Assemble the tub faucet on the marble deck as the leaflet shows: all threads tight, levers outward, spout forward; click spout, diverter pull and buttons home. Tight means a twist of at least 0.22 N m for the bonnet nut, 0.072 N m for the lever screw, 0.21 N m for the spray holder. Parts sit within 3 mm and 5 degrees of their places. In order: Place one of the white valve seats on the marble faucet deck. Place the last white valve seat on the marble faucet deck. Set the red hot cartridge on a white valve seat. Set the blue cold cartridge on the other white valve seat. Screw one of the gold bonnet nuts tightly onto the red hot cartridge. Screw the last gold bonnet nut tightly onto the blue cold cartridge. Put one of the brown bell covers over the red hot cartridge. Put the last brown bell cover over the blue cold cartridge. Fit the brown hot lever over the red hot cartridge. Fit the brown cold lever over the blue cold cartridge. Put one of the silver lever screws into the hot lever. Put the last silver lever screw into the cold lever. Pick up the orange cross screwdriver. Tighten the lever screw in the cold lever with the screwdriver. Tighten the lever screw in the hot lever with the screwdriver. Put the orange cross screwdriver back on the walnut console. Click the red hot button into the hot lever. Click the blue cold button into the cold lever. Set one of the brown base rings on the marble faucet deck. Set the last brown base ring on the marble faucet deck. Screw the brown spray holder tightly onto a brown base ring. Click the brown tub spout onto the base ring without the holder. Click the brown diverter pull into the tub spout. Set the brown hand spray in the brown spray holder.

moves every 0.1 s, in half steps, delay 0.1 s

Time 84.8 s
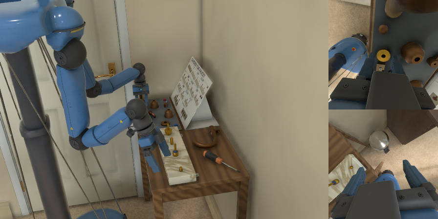C528 R486702520535593486462500408094e404692554 L453746725500600500599500513042e395689671

hold
L500520498
L500540498
L500532500
L502512500
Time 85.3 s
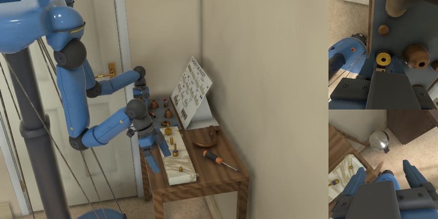C528 R486702520535593486462500408094e404692554 L453751725500600499599500513042e395689671

hold
hold
L500500500502500500487
hold
hold
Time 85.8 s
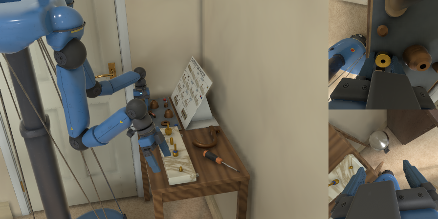C528 R486702520535593486462500408094e404692554 L454752725500600500599500513042e395689671

hold
hold
hold
L498498500500500500492
hold
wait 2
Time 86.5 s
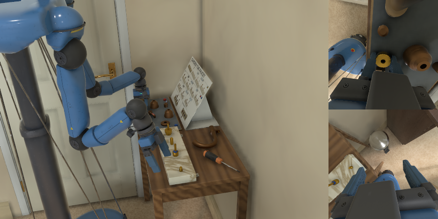C528 R486702520535593486462500408094e404692554 L454752725500600500599500513036e395689671

L500466498
L503432490500498500500
L515430456498492498500
L526444419496488497500
L535464398496484499500
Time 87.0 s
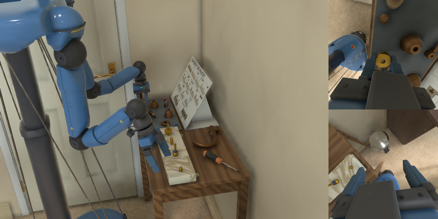C528 R486702520535593486462500408094e404692554 L456739718501600500599499517036e394689669

L537480388496482499500
L537486384496482497500
L539486386496482497500
L539486386496482497500
L537486384494482497500
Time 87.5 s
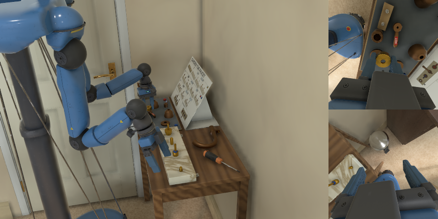C528 R486702520535593486462500408094e404692554 L466734688502600498594498533036e391691661

L537486384494482497500
L539486385496482497500
L540486383496482497500
L539486385494484497500
L539486385494484497500
